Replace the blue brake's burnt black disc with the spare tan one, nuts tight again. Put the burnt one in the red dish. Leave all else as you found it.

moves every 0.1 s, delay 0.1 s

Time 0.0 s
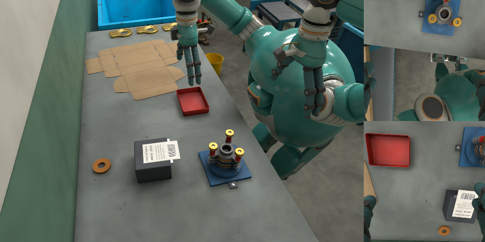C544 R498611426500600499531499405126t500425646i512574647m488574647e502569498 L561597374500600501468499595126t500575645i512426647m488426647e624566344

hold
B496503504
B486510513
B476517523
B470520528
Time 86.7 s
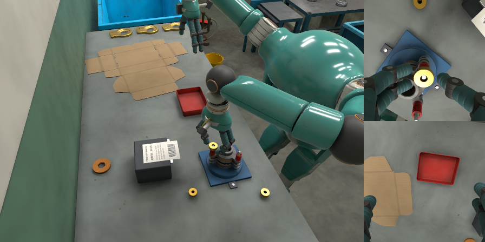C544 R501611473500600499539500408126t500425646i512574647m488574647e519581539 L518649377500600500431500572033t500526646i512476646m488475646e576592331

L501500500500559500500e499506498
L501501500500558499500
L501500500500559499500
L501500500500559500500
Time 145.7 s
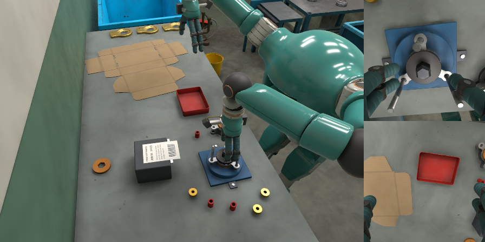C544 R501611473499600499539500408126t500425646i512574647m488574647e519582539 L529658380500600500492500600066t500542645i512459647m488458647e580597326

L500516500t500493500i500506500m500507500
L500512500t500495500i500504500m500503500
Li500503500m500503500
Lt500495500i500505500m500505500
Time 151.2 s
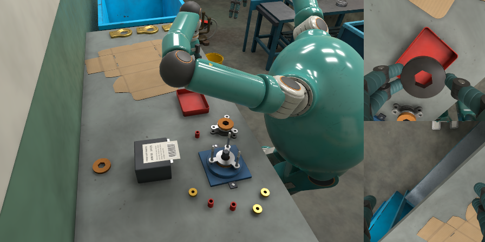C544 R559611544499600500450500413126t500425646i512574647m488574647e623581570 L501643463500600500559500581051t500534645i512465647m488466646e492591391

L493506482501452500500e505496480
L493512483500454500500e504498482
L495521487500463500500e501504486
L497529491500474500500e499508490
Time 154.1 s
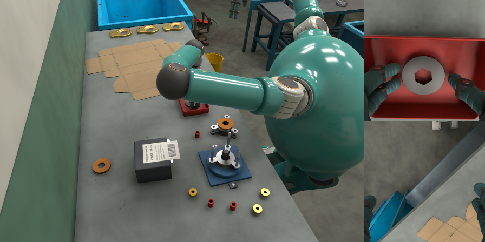C544 R559611544499600500450500413126t500425646i512574647m488574647e623581570 L504674460500600500480500598065t500541646i512459647m488459647e489599389

hold
hold
L500492500
L500483500
L500476500
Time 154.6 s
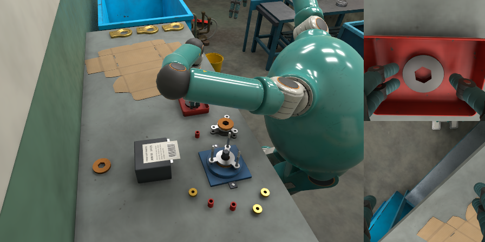C544 R559611544499600500450500413126t500425646i512574647m488574647e623581570 L504671460500600500481500598066t500542645i512458647m488459647e489599388

L499472499
L496465495500497500500
L491461489500493500500
L484467481500487499500
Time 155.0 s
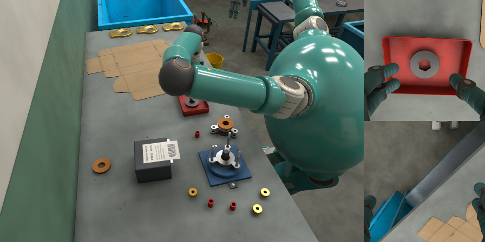C544 R559611544499600500450500413126t500425646i512574647m488574647e623581570 L503657458500600500477499597066t500542645i512458647m488459647e491594386

L477477473500482499500
L472488466500477500500e512497466
L468496461499474500500
L467500459499473500500
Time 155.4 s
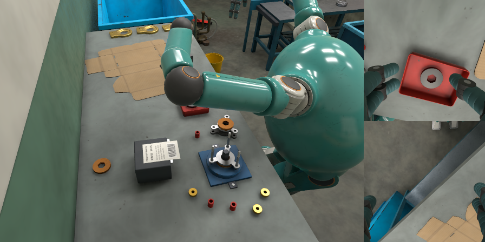C544 R559611544499600500450500413126t500425646i512574647m488574647e623581570 L492649446500600501449499586066t500542645i512458647m488459647e496591373

L467501460500473500500
L467500460500473500500
L466500460499473500500
L466500460499473501500
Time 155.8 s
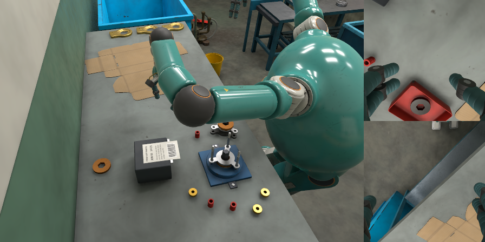C544 R559611544499600500450500413126t500425646i512574647m488574647e623581570 L478649428501600501419500558066t500542645i512458647m488459647e501594359

L467501460499474501500
L467500460500474500500
L467500460500473500500
L467500460500473501500e506501492
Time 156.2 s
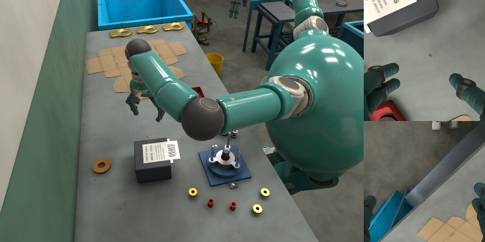C544 R559611544499600500450500413126t500425646i512574647m488574647e623581570 L463649410501600501402501521066t500542645i512458647m488459647e506597351

L467501460499473501500e504498496
L467500460499473500500e501500499
L467500460500473500500
L467500460500474501500
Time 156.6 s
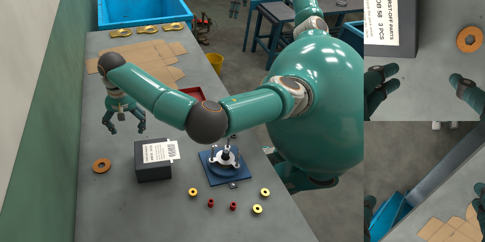C544 R559611544499600500450500413126t500425646i512574647m488574647e623581570 L448649392501600500402501479066t500542645i512458647m488459647e507597348

L467501461499474501500
L470507465499476500500
L474515470500479500500
L481527478500485501500
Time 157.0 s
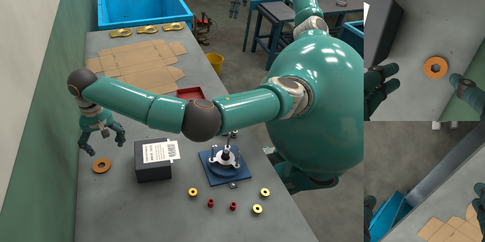C544 R559611544499600500450500413126t500425646i512574647m488574647e623581570 L434651376501600500417501444067t500542645i512458647m488459647e504599351

L489535486499491501500
L495531493499496501500
L498521498
L500510500500500500500
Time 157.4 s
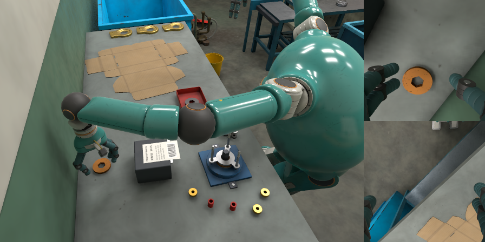C544 R559611544499600500450500413126t500425646i512574647m488574647e623581570 L429664370500600500425500434067t500542645i512458647m488459647e502603353

hold
hold
L497501507500508500500
L494501514501516500500
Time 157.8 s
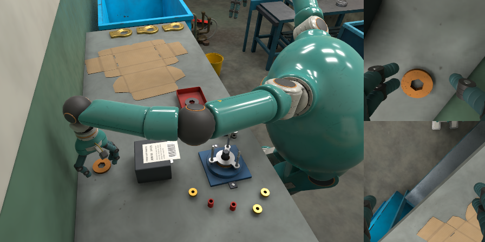C544 R559611544499600500450500413126t500425646i512574647m488574647e623581570 L429666371501600500424500435067t500542645i512458647m488459647e501604353

L492502519501520500500
L491504520500520499500e490500518
L494507513500514499500
L497509506500506500500
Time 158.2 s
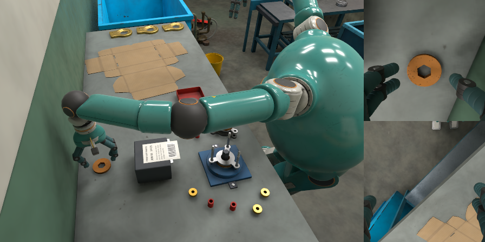C544 R559611544499600500450500413126t500425646i512574647m488574647e623581570 L426667379502600501408502460067t500542645i512458647m488459647e498604359

L500515500
L500519500t500496500i500504500m500504500
L500516500t500489500i500511500m500510500
L500511501t500496500i500503500m500503500
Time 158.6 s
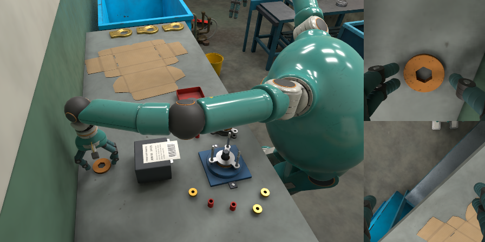C544 R559611544499600500450500413126t500425646i512574647m488574647e623582570 L426674379501600500407501462064t500541646i512460647m488460647e496606360

L500506500t500498500i500502500m500502500
L500504500500501500500t500499500i500501500m500501500
Lt500495499i500504499m500504499
Lt500491498i500506499m500506499
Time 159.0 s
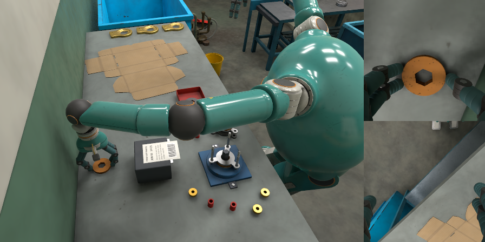C544 R559611544499600500450500413126t500425646i512574647m488574647e623581570 L425675379501600501407501463055t500537645i512464647m488465647e496607360

Lt500490498i500508499m500507499
hold
Lt500491499
L500502499
L500501499
L500499500
L501497500
L501493500
L500488500
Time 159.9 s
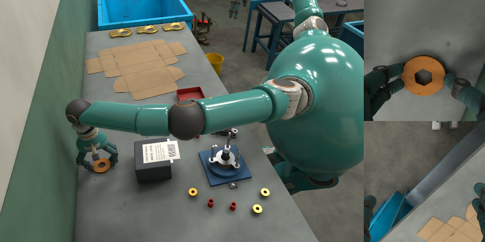C544 R559611544499600500450500413126t500425646i512574647m488574647e623582570 L426675379501600500407501463052t500535645i512465646m488466646e496607360

L499477500
L500466500
L500459500
L500457499
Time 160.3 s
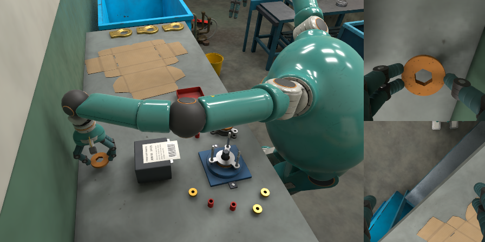C544 R559611544499600500450500413126t500425646i512574647m488574647e623581570 L425665379501600501407501463052t500535645i512465646m488466646e497604360

L500459500
L500464500
L500473500
L500483500500499500500
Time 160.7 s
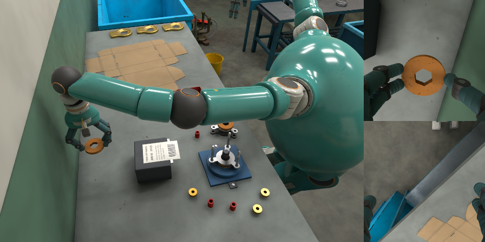C544 R559611544499600500450500413126t500425646i512574647m488574647e623581570 L425647379501600501407501463052t500535645i512465646m488466646e497599363

L500492500
hold
hold
hold
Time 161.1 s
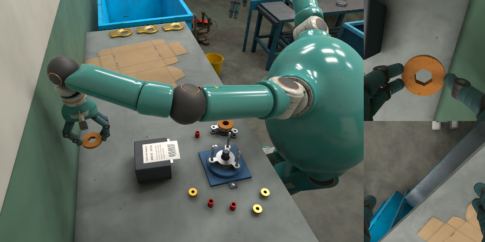C544 R559611544499600500450500413126t500425646i512574647m488574647e623582570 L426643379501600501407501462052t500535645i512465646m488466646e497598364

B500500502
B500499509
B499498519
B499497530
B499496539
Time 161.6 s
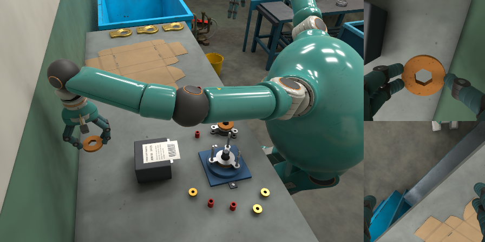C544 R556611543499600500453500412126t500425646i512574647m488574647e619582571 L428643374501600501409501460052t500535645i512465646m488466646e499598361

B499495547
B499494555
B499493562
B499493568
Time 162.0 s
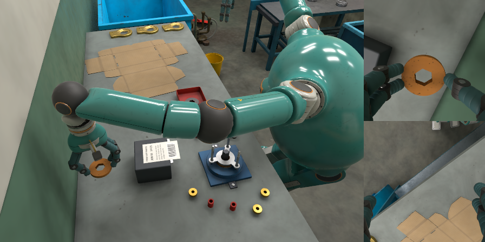C544 R543611535499600500466500406126t500425646i512574647m488574647e602581572 L440643350501600501415501447052t500535645i512465646m488466646e513598347

B499492573
B499492576
B499492578
B499492579
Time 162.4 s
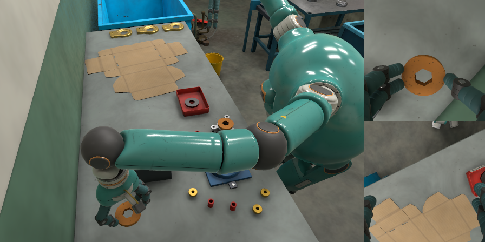C544 R526611520499600500487500401126t500425646i512574647m488574647e574581569 L466643317501600501429501430052t500535645i512465646m488466646e537598330

B498492578
B498492576
B499492573
B499492569
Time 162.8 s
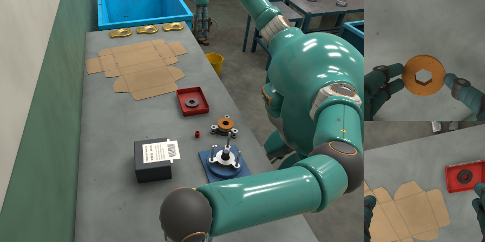C544 R511611500499600500511500401126t500425646i512574647m488574647e547581558 L501643288500600501448501415052t500535645i512465646m488466646e568598318

B499493564
B499494557
B499495549
B499496541
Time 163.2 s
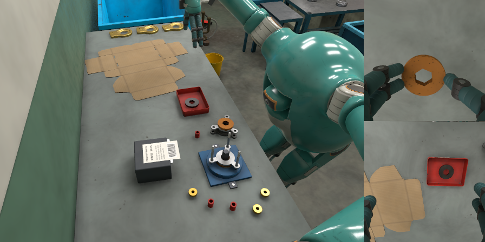C544 R502611481500600500531500405126t500425646i512574647m488574647e526581545 L535643271500600501466501406052t500535645i512465646m488466646e594598314

B499497532
B500498522
B500499512
hold
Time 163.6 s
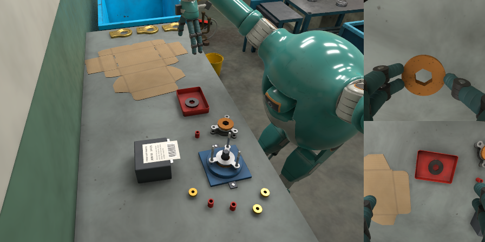C544 R500611470499600499540500409126t500425646i512574647m488574647e516581537 L554643265500600501476501403052t500535645i512465646m488466646e608598313

hold
hold
hold
L498500509500502500500
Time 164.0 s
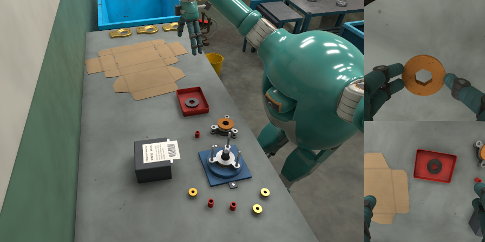C544 R500611469499600499541500409126t500425646i512574647m488574647e516582536 L555643265500600501476501403052t500535645i512465646m488466646e609598313

L496500520500504500500
L494499532500506500500
L492500542500508500500
L490500548500509500500
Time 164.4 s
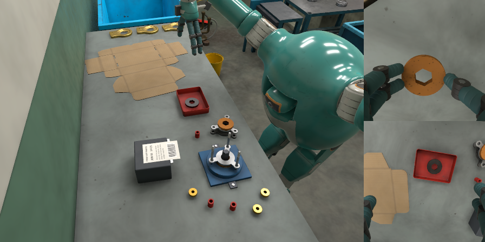C544 R500611469499600499541500409126t500425646i512574647m488574647e516582536 L553643273500600501471501404052t500535645i512465646m488466646e614597313

L490500550500509500500
L490499551500510500500
L490500551501510500500
L489500551501510500500e499495502
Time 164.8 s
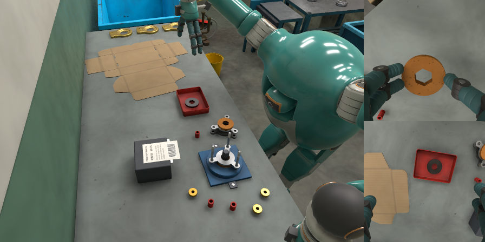C544 R500611469500600499541500409126t500425646i512574647m488574647e516582536 L549643295501600500457500410052t500535645i512465646m488466646e620596313

L489500551501510500500e495492503
L490499551501510500500e492495502
L490500551501509500500e488496502
L489501551500509500500
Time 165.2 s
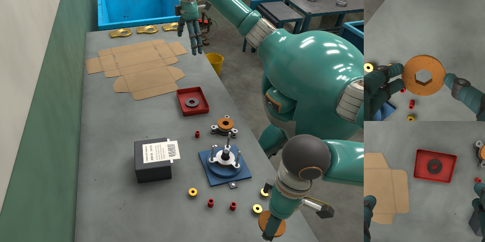C544 R500611469499600499541500409126t500425646i512574647m488574647e516582536 L545643317501600500444501417052t500535645i512465646m488466646e618594314

L489500551500510500500
L490499551501510500500
L490500551501510501500
L489500551500510501500e474491509
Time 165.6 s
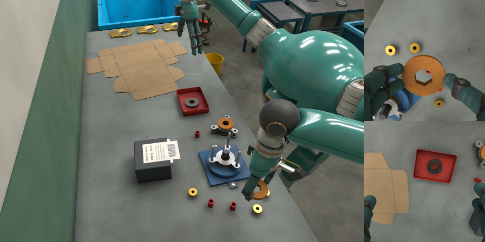C544 R500611469499600499541500409126t500425646i512574647m488574647e516582536 L540643340501600500433500426052t500535645i512465646m488466646e610592315

L489500550500509500500e471489512
L490500548501509500500
L492501544501509500500
L493502533500506500500
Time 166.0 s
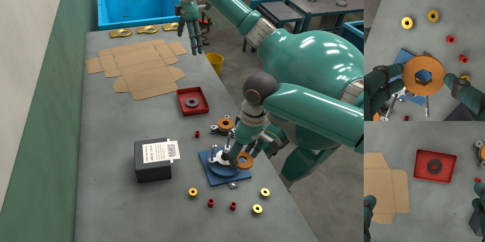C544 R500611469499600499541500409126t500425646i512574647m488574647e516582536 L536643362500600500423500437052t500535645i512465646m488466646e597588320

L496503521500504500500
L498502510
hold
hold
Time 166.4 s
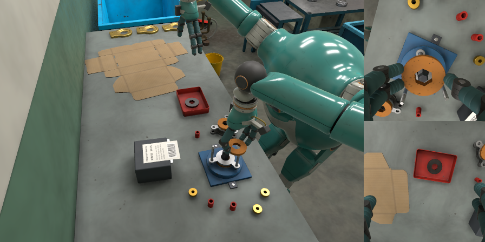C544 R500611469499600499541500409126t500425646i512574647m488574647e516582536 L534644373500600499418500442052t500535645i512465646m488466646e590587324

hold
L496500506
L491500512
L489503515500499500500
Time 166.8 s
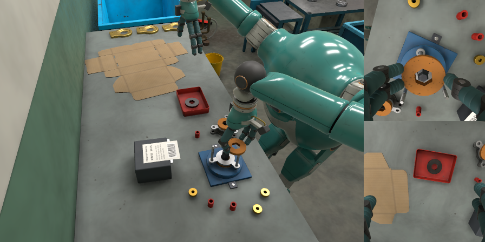C544 R500611469499600499541500409126t500425646i512574647m488574647e516582536 L533644374500600500419500442052t500535645i512465646m488466646e589587324

L489507515
L493514510
L498519503e495504501
L500521500
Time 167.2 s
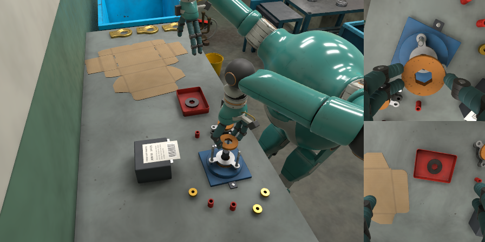C544 R500611469499600499541500409126t500425646i512574647m488574647e516582536 L529647380500600500419500441052t500535645i512465646m488466646e582588328

L500521500
L500519500
L500515500
L501513500
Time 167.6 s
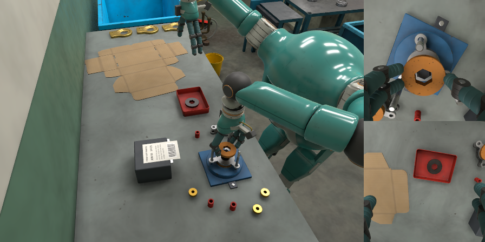C544 R500611469499600499541500409126t500425646i512574647m488574647e516581536 L529656380500600500419500441052t500535645i512465646m488466646e581591327

L501513500
L500512500
L500511500
L500507500
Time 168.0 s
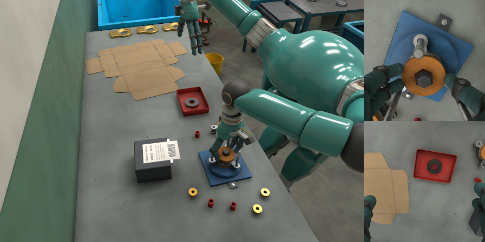C544 R500611469499600499541500409126t500425646i512574647m488574647e516581536 L529662380500600500419500441052t500535645i512465646m488466646e580593327

hold
hold
hold
Lt500496500i500504500m500503500
Lt500499500i500501500m500500501
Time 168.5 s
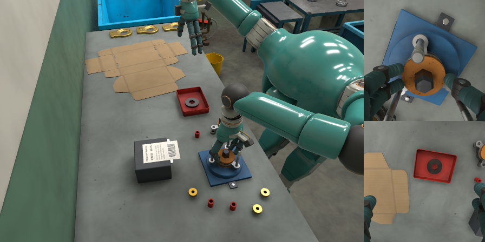C544 R500611469499600499541500409126t500425646i512574647m488574647e516581536 L529664380500600500419500441052t500535645i512465646m488466646e580594326

Lt500501500i500498500m500498500
Lt500503500i500497500m500497500
Lt500504500i500496500m500496500
Lt500506500i500495500m500495500
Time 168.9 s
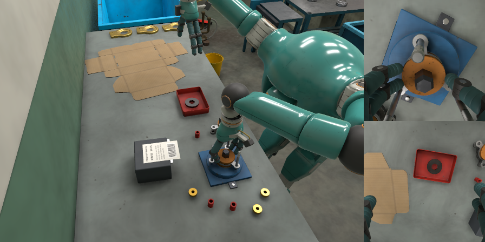C544 R500611469499600499541500409126t500425646i512574647m488574647e516581536 L529664380500600500419500441056t500537645i512463647m488464647e580594326

hold
Lm500497500
hold
hold
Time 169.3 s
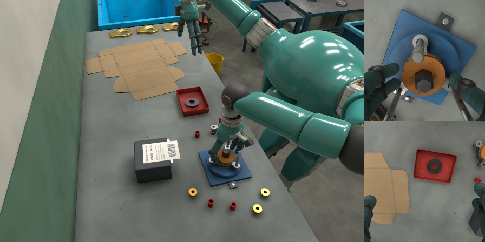C544 R500611469499600499541500409126t500425646i512574647m488574647e516581536 L529664380500600500419500441066t500542645i512459647m488459647e580594326

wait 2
L500496500
L500488500
L500481500
L500477499
L500475500e505487503
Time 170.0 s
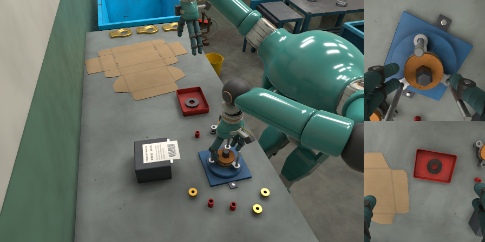C544 R500611469499600499541500409126t500425646i512574647m488574647e516581536 L529659380500600500419500441066t500542645i512459647m488459647e580593327

L500475500
L500476501
L500477503
L502482511
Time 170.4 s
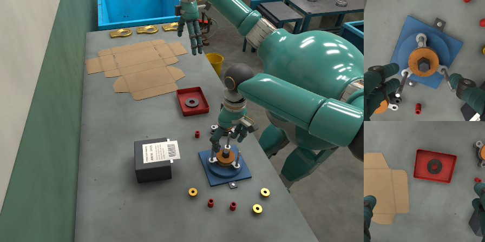C544 R500611469499600499541500409126t500425646i512574647m488574647e516582536 L529648380500600500419500441066t500542645i512459647m488459647e582588328

L503489524500501500500
L504496537
L505498545500502500500
L506500549e478489526
